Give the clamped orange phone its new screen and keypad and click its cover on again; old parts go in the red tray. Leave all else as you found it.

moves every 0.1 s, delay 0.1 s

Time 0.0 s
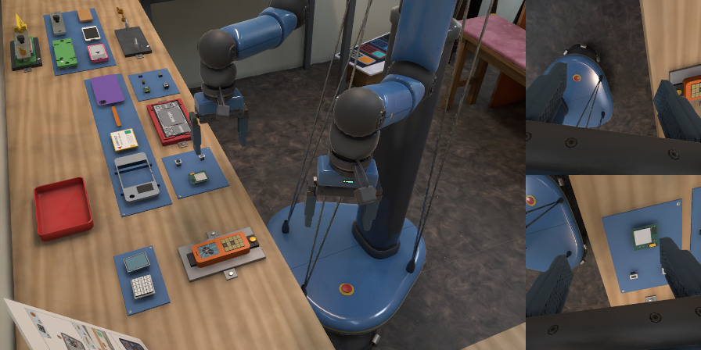C541 R475673472498600495406496465094e515623545 L533664406496600496400496504094e574629474

hold
B502501504
B507505514
B514509528
B520514541
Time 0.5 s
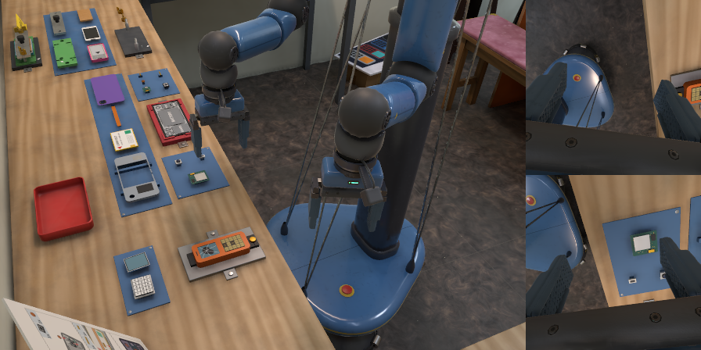C541 R476672468498600495407496463094e514623543 L535663403496600496400496501094e574629472

B525518553
B529522561
B532524567
B533525571
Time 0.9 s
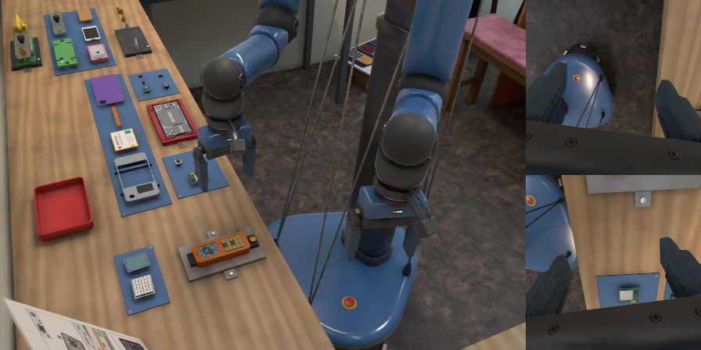C541 R481673440499600495415496447094e507623522 L551664386497600495401496484094e577629462

B533525572
B531524569
B529522564
B526519557
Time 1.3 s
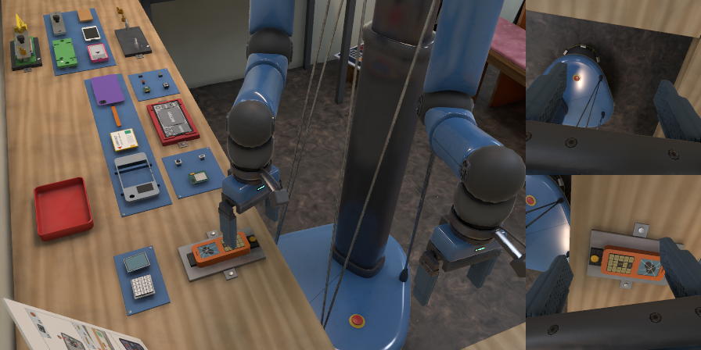C541 R496673406500600495428497430094e503623492 L576664368498600495407496463094e585629448

B522515546
B516511534
B509507521
hold
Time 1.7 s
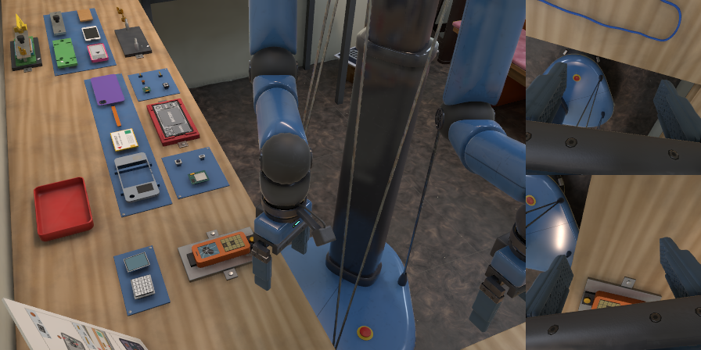C541 R508673387501600495438497421094e504623471 L592664360498600495413496451094e591629441

hold
hold
hold
hold
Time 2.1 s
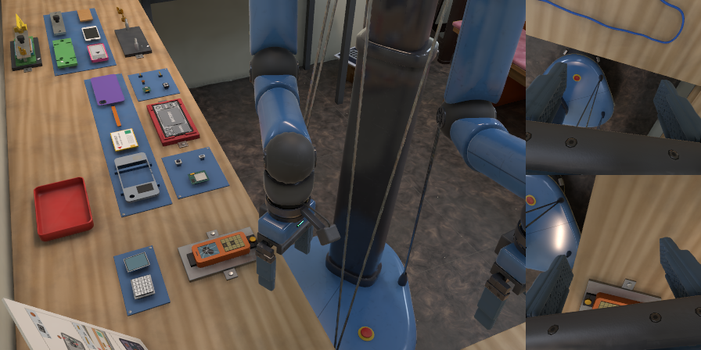C541 R509673388501600495439496421094e504623470 L593664361499600494413496451094e592629440

hold
hold
hold
hold
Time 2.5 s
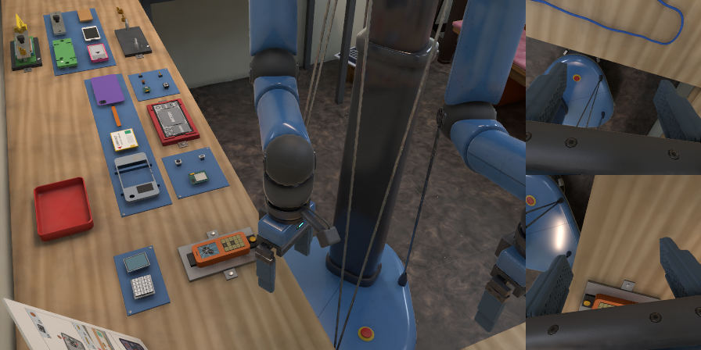C541 R509673387501600495439496421094e504623470 L593664360499600495413496451094e592629440

R499499502500499500500
R497499504499495501500
R494499508499488503500
R489498515498478506500
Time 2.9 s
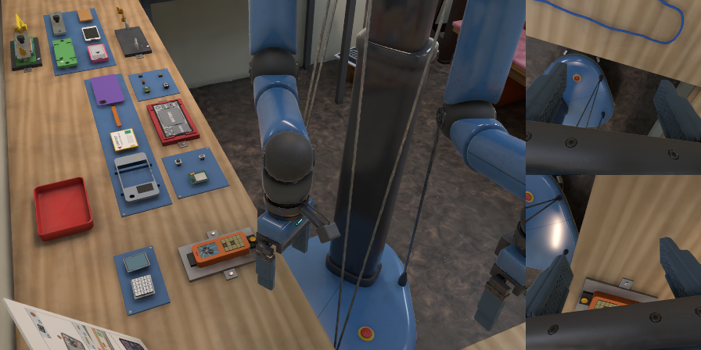C541 R508673389500600494443495418094e504623471 L593664361499600495413496451094e592629440

R484497522498469508500 L499499501
R482497526498465509500 L493500504498503500500
R481497526498464510500 L485501507496506501500
R480497526499463511500 L472503512494510502500
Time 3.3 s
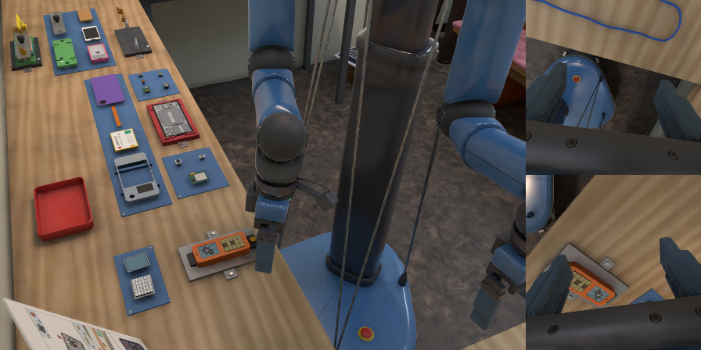C541 R501671398492599488488487401094e503627482 L591664362498600493412495453094e592630441

R480497526501463512500 L461504517492515503500
R479498525502464513500 L455505520490517503500
R478499525503464513500 L453505520490518504500
R478499525505464514500 L453505520490519504500
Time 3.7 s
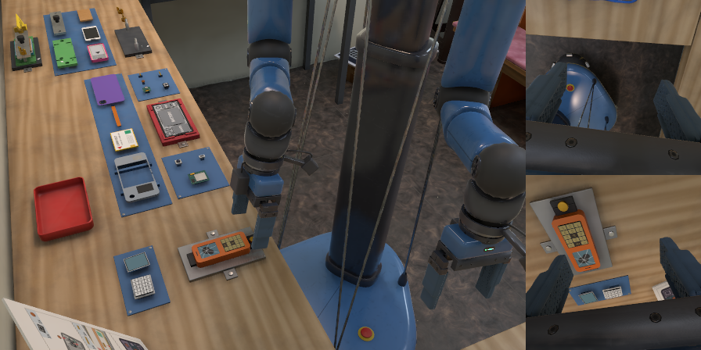C541 R491670409482597482545492411094e502629497 L573666369492598481404487475094e594629454

R479498524506465514500 L453505520489518504500
R478499523507465515500 L452506521489518504500
R477500523508465515500 L451505521490518504500
R477499522509466515500 L452505521490519504500
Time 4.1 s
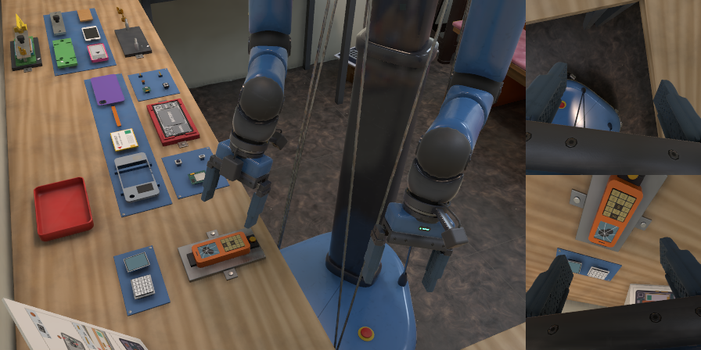C541 R481670420472593478584513448094e503629510 L552669378481593470402481505094e602627463

R478499521510466516500 L451505521490519504500
R478500521511466517500 L451505521490518504500
R477500520512468517500 L451504521490518504500
R477500520514468516500 L451504522490519504500
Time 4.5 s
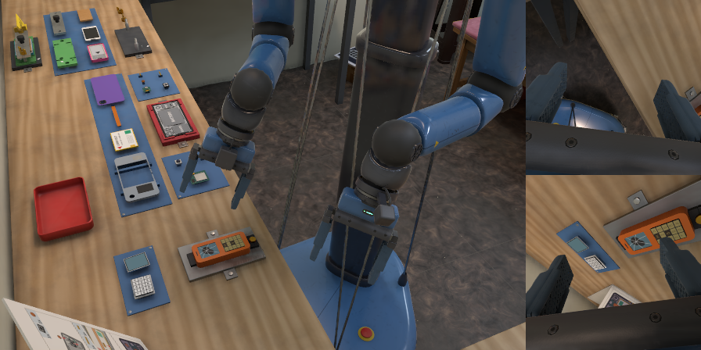C541 R471670429462589474592539499094e505628521 L530671386467587463409480535094e611626460

R478500519515468516500 L451505522490519504500
R479500518515469517500 L451505522490518504500
R480500518516469517500 L451504522490518504500
R479500518518470517500 L451504523490519504500
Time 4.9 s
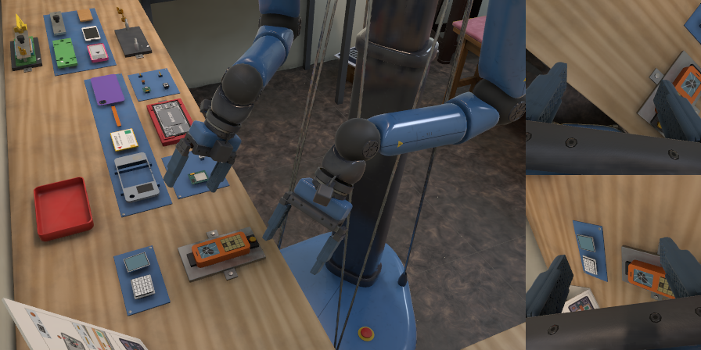C541 R461670437453584473567554550094e509626529 L509673396452579461423484562094e611627452

R480500517519471517500 L451504523490519504500
R481501516519471517500 L451504523490518504500
R481502516520472516500 L452504523490518504500
R482502516521472516500 L455507522490518503500
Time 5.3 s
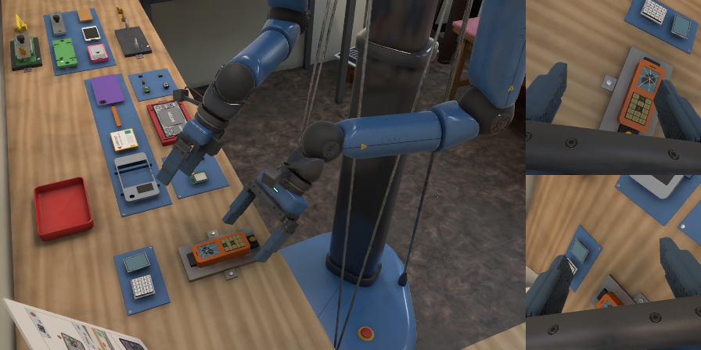C541 R452670445444578473522546586094e514623535 L487675406438570465444492583094e603629446

R483502515522473516500 L460511519491516503500
R484502515522474516500 L474514512495510502500
R485502513520476515500 L489514505498504501500
R489501510515482512500 L498509501
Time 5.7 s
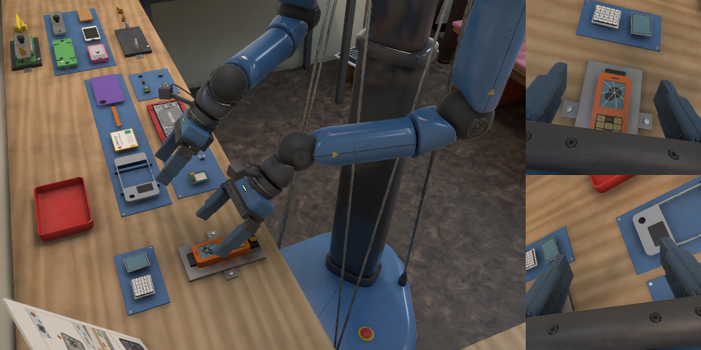C541 R445671451437572473476515596094e520621536 L473680413430564470461500592094e593630443

R494501507510489508500
R497500503505495504500
hold
hold
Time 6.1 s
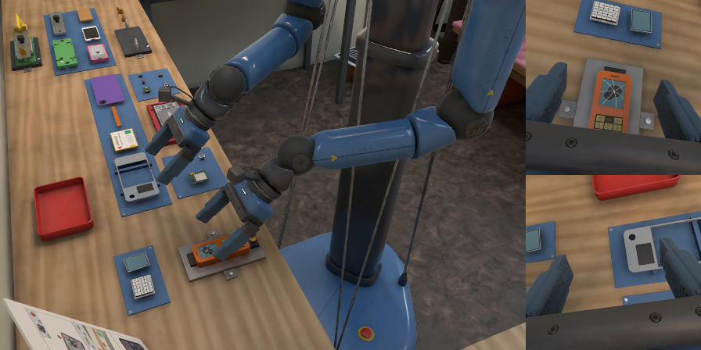C541 R442672454433569472461500592094e524620537 L473682413429564470461500592094e592630443

hold
L503506503500500500464
L507512506
L508516506500501499500
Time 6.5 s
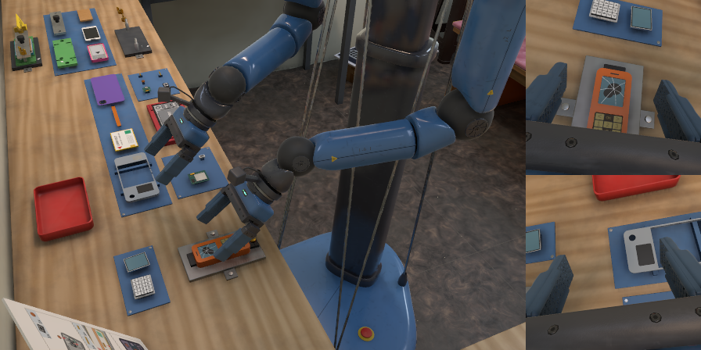C541 R442672454433569472462500592094e524621537 L474684414429564470461500592094e592630443

L506516505
L504514503
R500500500 L501511501
L500506500
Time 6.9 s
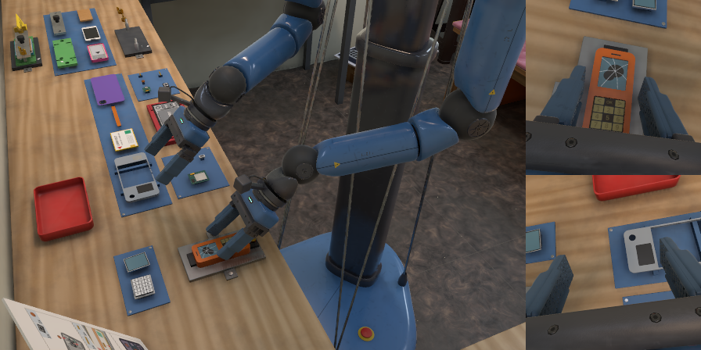C541 R442671454433569472462500592094e524621537 L476690415429565471462500593058e594630443

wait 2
L500500500500500500460
L500500500500500500460
L500499500500500500460
hold
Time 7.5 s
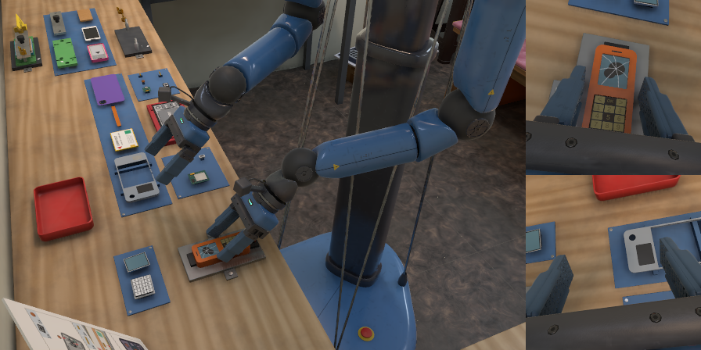C541 R442672454433569472462500592094e524621537 L476691415429565471462500593051e593630443

L500500500500500500460
L500500500500500500490
L500500500500500500490
L500500500500500500490
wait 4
R500500500500499500460 L500497500
L500493500
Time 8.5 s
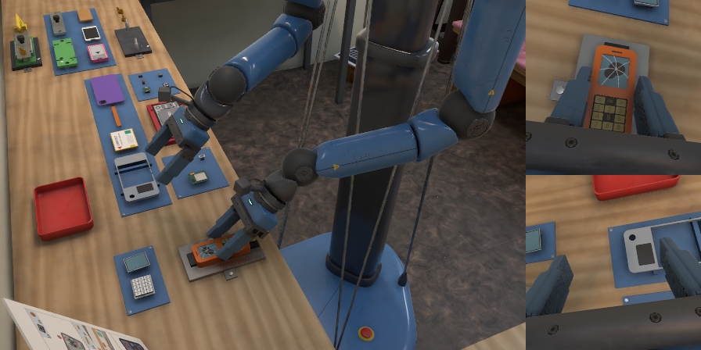C541 R442672454433569472462500592094e524621537 L476691415429565471462500593047e593630443

L500487500
L501479499
L505475494500498501500
R501500499 L508470486500496500500
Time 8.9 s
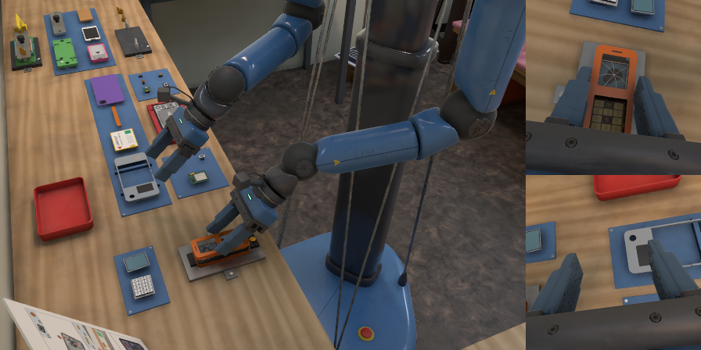C541 R442672454434569472461500592064e524620537 L476686415430565471462500593047e594629444

R504501493 L515477472500492500500
R510503485 L522489460500488500500
R518506473500501501500 L524495454500487500500
R525508463 L525495454500487500500
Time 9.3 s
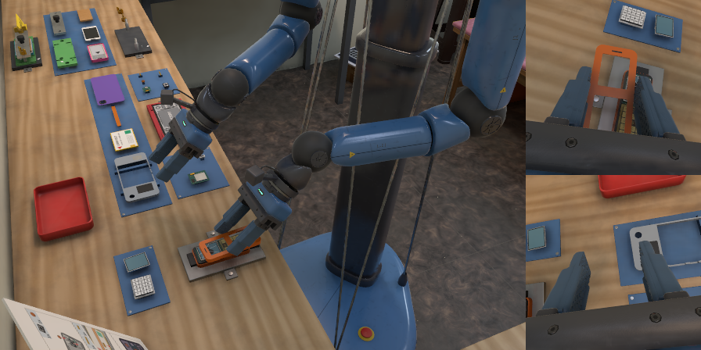C541 R444672450433569472461500592054e520621537 L483677404433565463452500588047e599629445

R528508458499500501500 L526495454500486500500
R530508457499500501500 L526495454499486500500
R530508456499500501500 L526495454499486500500
R529509456499500501500 L526495454500487500500
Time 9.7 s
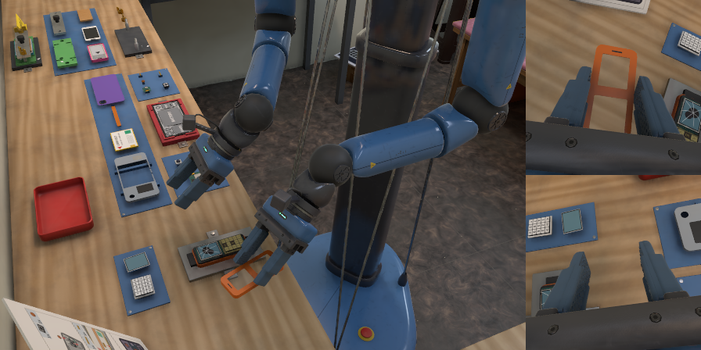C541 R457676433432567472462500592054e505626528 L494675384442565451435499576047e600629447

R528512459500500501500 L526494456500487500500
R525515465 L524495460499488499500
R515517478500500500500 L517496470499491499500
R506517491 L511498482500494500500
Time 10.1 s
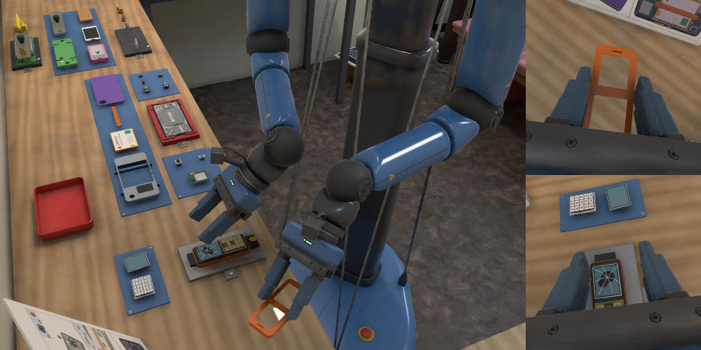C541 R468680417430566471462500593054e502629510 L505673367451565442423499564047e598629448

R501510499 L505498492
R500503501
hold
L500500500
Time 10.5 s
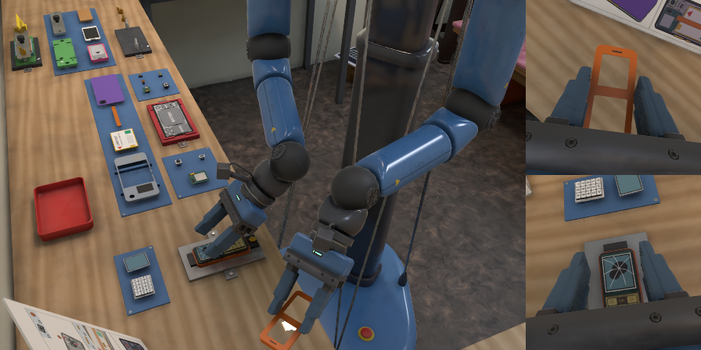C541 R471686413430565472462500593054e502629507 L509672360455565438419499558047e597629447

R500500500500500500487
R500504500
R500508500
R500509500
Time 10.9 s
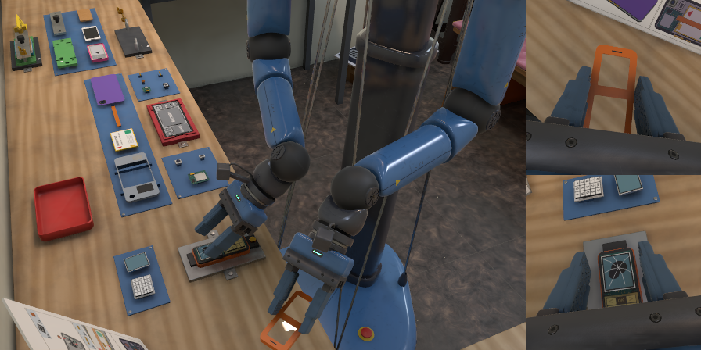C541 R471687413430566472462500593045e502629507 L509672360455565438419500559047e597629447

R499509500
R499506501
hold
hold
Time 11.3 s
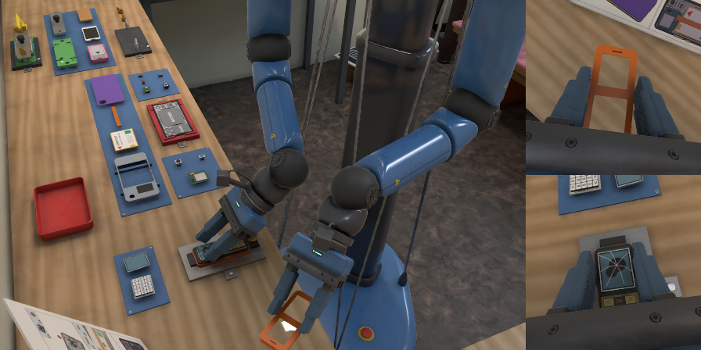C541 R470690413430565471462500593041e502630506 L509672360455565438419500559047e597629447

hold
R501500500500500500497
hold
hold
R500500500500500500497
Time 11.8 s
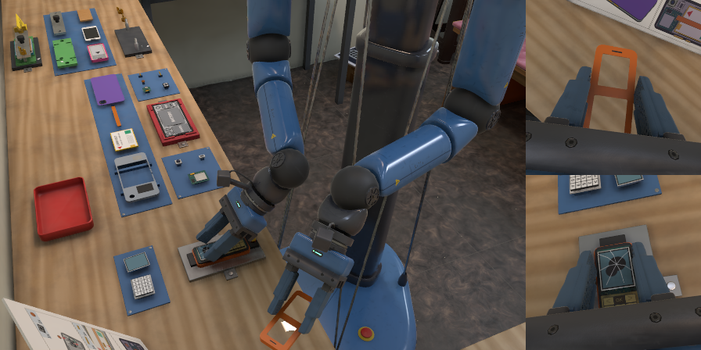C541 R471690413430566471462500593038e502630506 L509672360455565438419500559047e597629447

R500499500500500500497
hold
R500500500500500500497
hold
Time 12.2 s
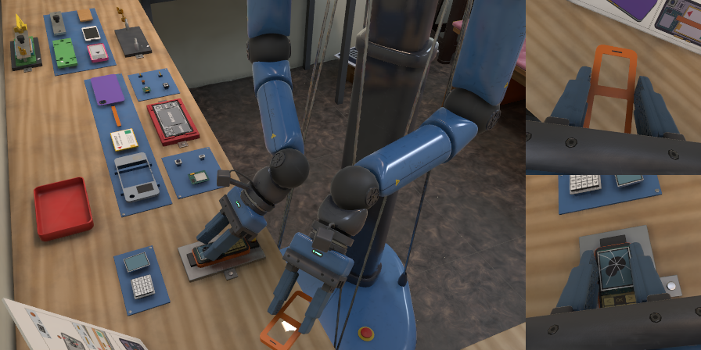C541 R471690413430566471462500593035e502630506 L509672360455565438419500559047e597629447

R500500500500500500497
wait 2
R499491500
R497482502
R484479509
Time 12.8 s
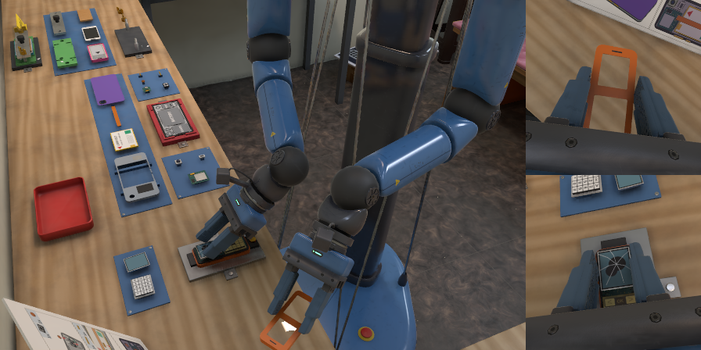C541 R470688413430566471462500593035e502629506 L509672360455565438419500559047e597629447

R468480515500501500500
R457488521500502500500
R453496523499503501500
R451500524499503501500
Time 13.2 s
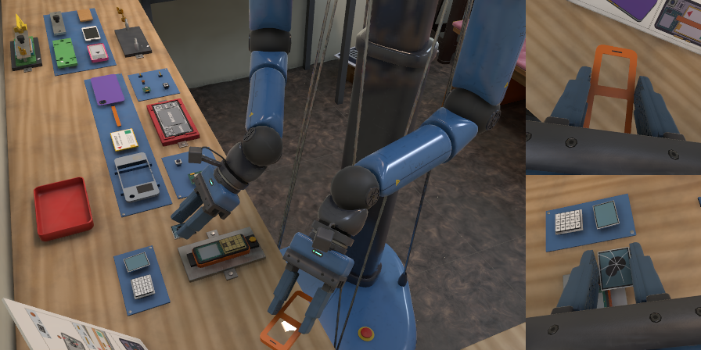C541 R455681420430566473464500593035e503629513 L509672360455565438419500559047e597629447

R451500524500502500500 L500500500
R451500524500502500500
R451500524500503501500
R450500525500503501500
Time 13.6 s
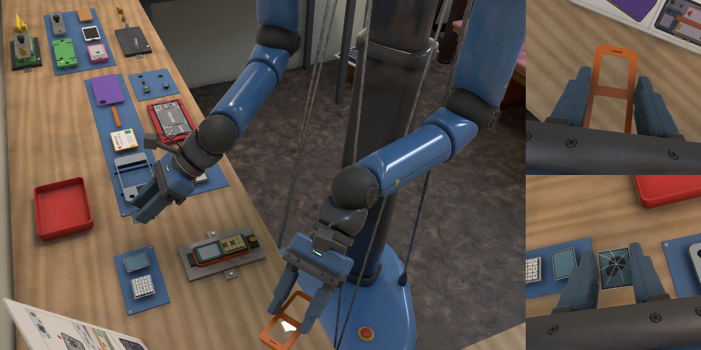C541 R436681429429566475467501594035e508628516 L509672360455565438419500559047e597629447

R450500524500502501500
R450500524501502500500
R450500524501503500500
R450500524500503501500
